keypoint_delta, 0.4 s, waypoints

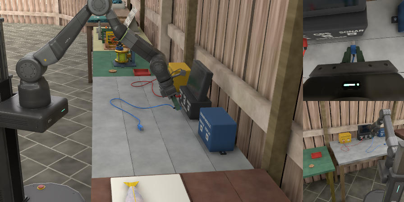R 142 624 1541, 43 90 7, 15 0 -99, 16. Base. Camera 679, 1 36 93, 100 -3 0

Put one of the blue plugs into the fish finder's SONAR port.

R505500500500500495498501509 B500500500
